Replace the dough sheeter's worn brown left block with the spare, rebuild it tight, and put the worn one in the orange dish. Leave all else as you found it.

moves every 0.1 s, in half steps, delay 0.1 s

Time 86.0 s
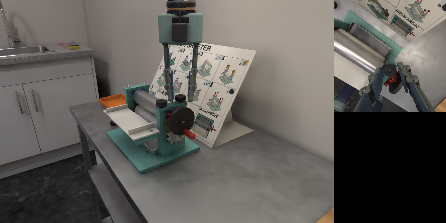C524 R509550388500600500599500483036e447430351

R500500500
hold
R500500500500500500464
R500500500
R500500500500494500500
R500500500500474500500
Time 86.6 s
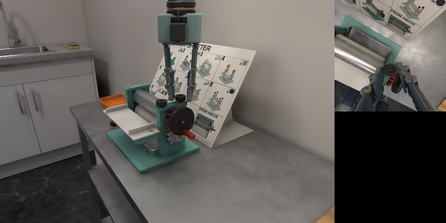C524 R509550388500600500598500479026e446431352

R500500500500452500500
R500500500500424500500
R500500500500402500500
R500500500500392500500
R500500500500390500500
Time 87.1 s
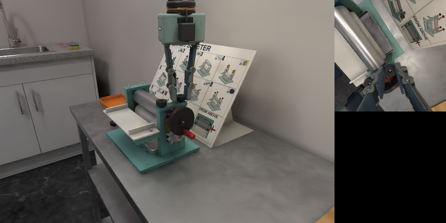C524 R509550388500600500594500534024e449430349

R500500500500392500500
R500500500500388500500
R500500500500388500500
R500500500500392500500
R500500500500392500500
